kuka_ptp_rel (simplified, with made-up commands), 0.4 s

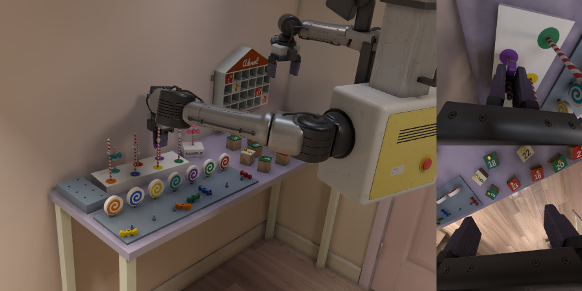R joints 113 20 -94 83 -69 96 -116, 544 -59 348, 0 0 -100, 0 -100 0, 94. L joints 94 45 -108 69 99 -77 -58, 631 388 100, 0 -1 -100, -98 -18 0, 14. Torso joints 337. Base. Camera -728 986 764, 78 -48 -41, -50 -86 7

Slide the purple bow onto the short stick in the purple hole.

L: PTP_REL {A1 0.03, A2 -0.01, A3 -0.08, A4 0.12, A5 -0.18, A6 0.06, A7 0.26}
L: GRIP(27.9)
